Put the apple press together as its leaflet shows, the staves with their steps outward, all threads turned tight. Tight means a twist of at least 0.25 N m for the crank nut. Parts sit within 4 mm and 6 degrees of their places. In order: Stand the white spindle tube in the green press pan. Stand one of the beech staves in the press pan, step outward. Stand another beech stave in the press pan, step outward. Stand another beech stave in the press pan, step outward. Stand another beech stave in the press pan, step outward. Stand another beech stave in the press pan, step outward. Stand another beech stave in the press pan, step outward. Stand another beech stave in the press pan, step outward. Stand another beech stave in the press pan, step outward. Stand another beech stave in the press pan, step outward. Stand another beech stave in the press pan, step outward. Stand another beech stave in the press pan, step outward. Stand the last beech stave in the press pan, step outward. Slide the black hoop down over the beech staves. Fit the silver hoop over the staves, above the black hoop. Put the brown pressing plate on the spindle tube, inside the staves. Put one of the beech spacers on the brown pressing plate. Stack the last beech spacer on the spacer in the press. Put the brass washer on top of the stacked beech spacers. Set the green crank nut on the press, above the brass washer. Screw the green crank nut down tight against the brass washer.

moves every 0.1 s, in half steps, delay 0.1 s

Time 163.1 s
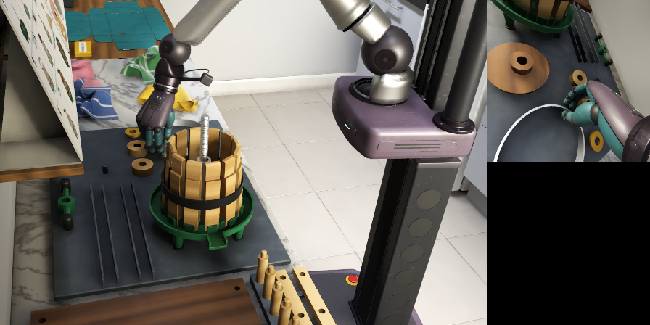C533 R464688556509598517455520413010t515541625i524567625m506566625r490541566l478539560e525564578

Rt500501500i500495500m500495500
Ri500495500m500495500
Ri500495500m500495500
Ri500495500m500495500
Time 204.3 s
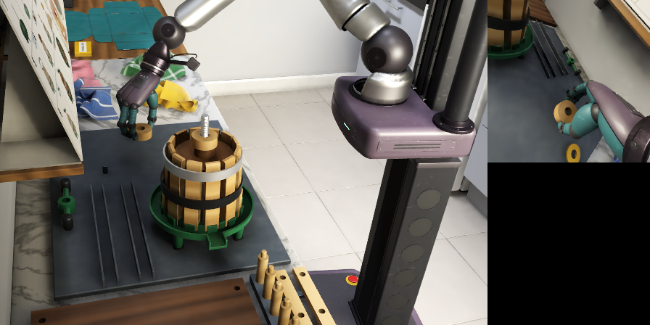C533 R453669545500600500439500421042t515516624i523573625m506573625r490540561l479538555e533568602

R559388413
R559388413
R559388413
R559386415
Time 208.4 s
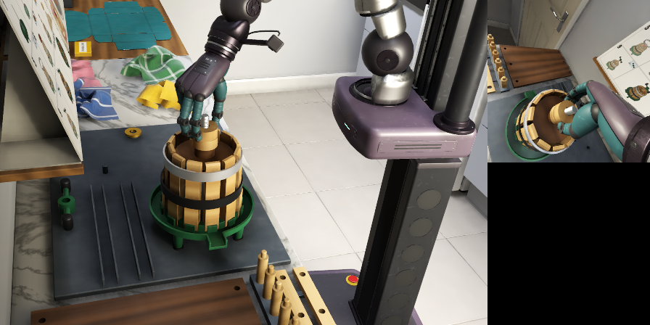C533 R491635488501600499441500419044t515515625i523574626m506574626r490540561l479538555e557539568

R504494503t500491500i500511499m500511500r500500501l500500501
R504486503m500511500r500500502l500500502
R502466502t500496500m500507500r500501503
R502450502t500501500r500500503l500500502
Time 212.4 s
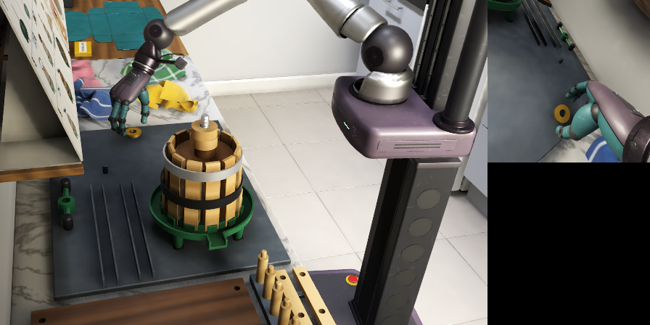C533 R442684573500600501439501421062t515508625i524586625m506586626r490540566l478539560e530588616

R500522500t500504500i500495500m500495500
R500522500t500504500i500495500m500495500
R502514500t500504500i500495500m500494500
R502508500t500504500i500495500m500494500
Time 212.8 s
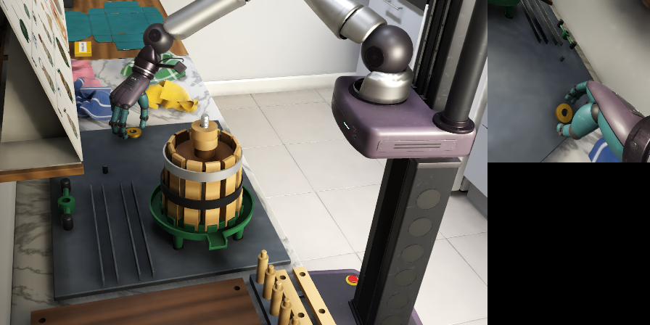C533 R442688573501600500439501421051t515513625i524579625m506579626r490540566l478539560e529590616

Rt500504500i500495500m500494500
Rt500504500i500495500m500494500
Rt500504500i500495500m500494500
Rt500505500i500496500m500494500
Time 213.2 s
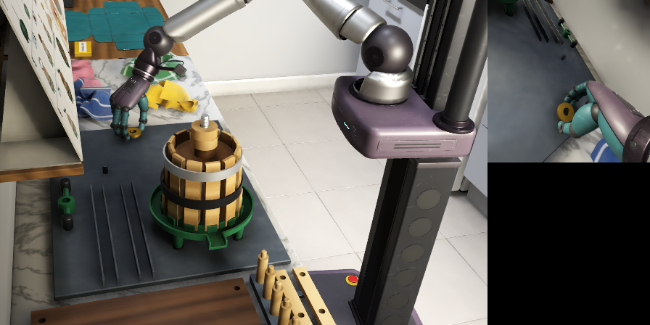C533 R442689573500600500439501421038t515518625i524572625m506571626r490540566l478539560e529591616

Rt500500499i500495500m500500499
Rt500505499i500499500m500497499
Rt501512498i500497499m500494498r500500498l500500498
Rt501519496i499494498m500491497r500500497l501500497
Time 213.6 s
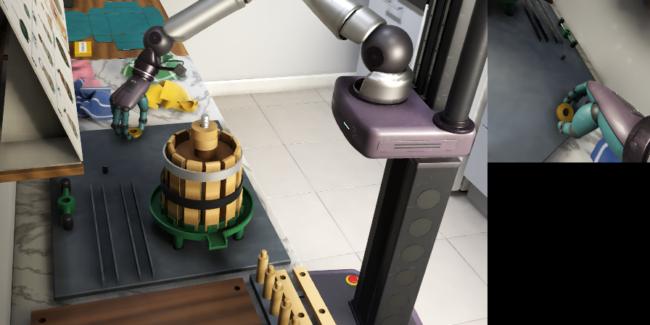C533 R442689573500600500439501421037t515518624i524570626m506569626r490540566l478539560e529591616

Rt501519496i499493498
Ri499491498m500490497r500500497l501501497
Rl501499498
Rl501499498
hold
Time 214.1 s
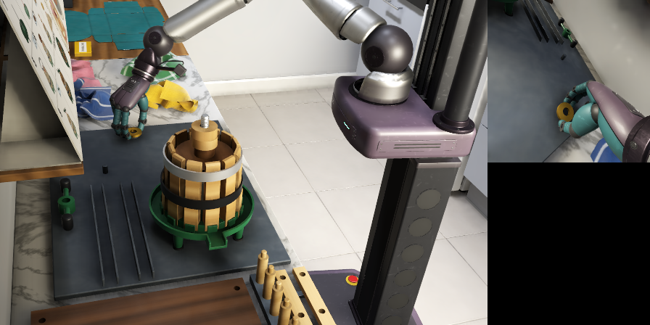C533 R442689573500600500439501421034t515520624i524570625m506569626r490540561l479539555e529591616

hold
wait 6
R502488500
R502476500
R502458498
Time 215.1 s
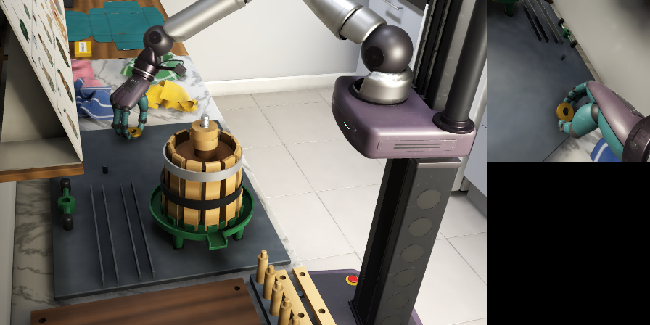C533 R442688573500600501439501421034t515520624i524570625m506569626r490540561l480538555e529591616

R505446495
R516438474
R531434450
R545426422
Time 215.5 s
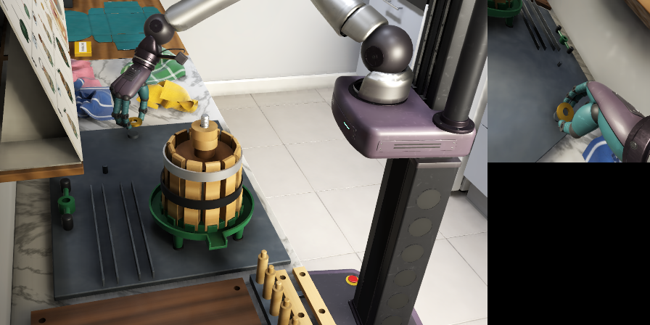C533 R443679571500600500439501421034t515520624i524570625m506569626r490540561l480538555e531585615

R554416406
R560410397
R562408395
R562408395
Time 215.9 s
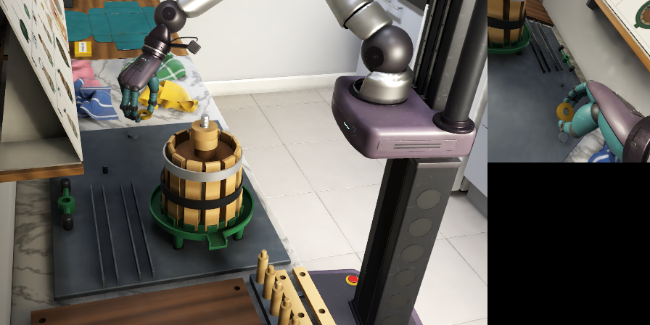C533 R452665555500600501439501421034t515520624i524570625m506569626r490540561l480538555e536571609

R563406393
R563406393
R564408395
R564408395
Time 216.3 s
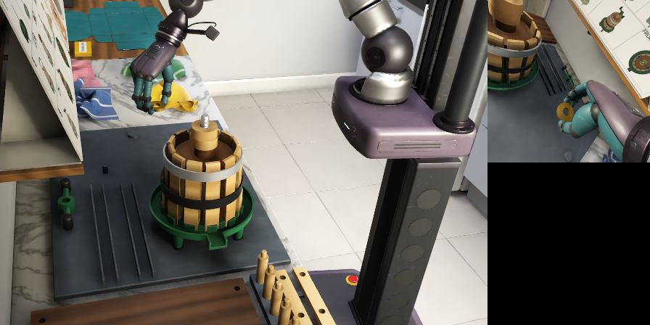C533 R464647535500600501439501421034t515520624i524570625m506569626r490540561l480538555e546552595

R562408395
R563410393
R565414391
R568428386
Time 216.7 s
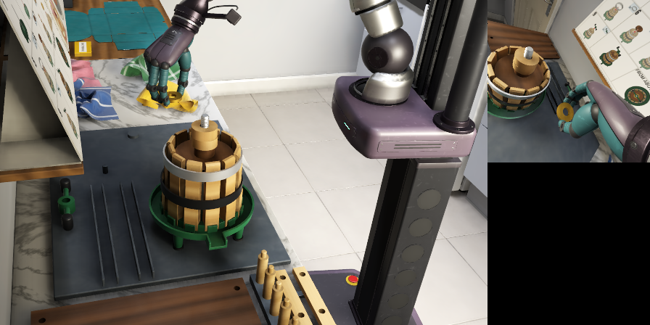C533 R473633519500600501439501421034t515520624i524570625m506569626r490540561l480538555e553544586

R571442380
R571460382
R567474390
R553486414
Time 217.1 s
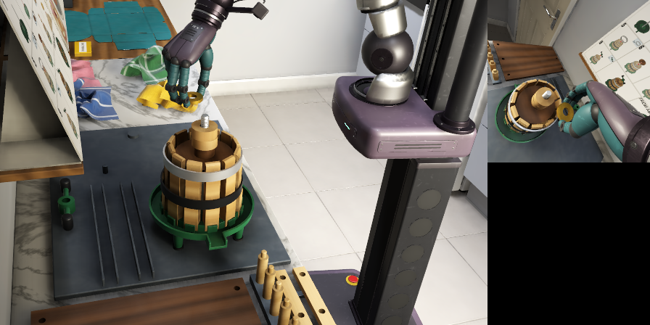C533 R485624498500600501439501421034t515520624i524570625m506569626r490540561l480538555e562538574

R538494442498500500500
R521496471
R510498489
hold
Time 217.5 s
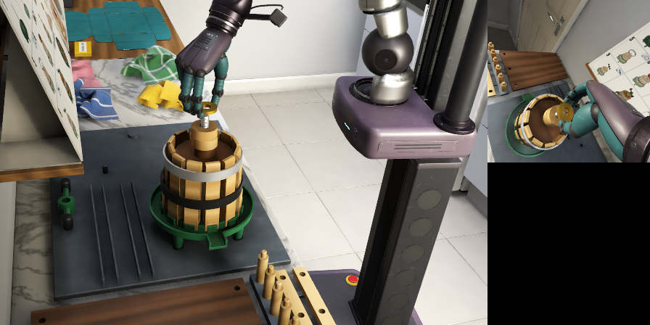C533 R491623488501600500439501421034t515520624i524570625m506569626r490540561l480538555e564536568

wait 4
R503498505
hold
hold
R501498504
hold
hold
hold
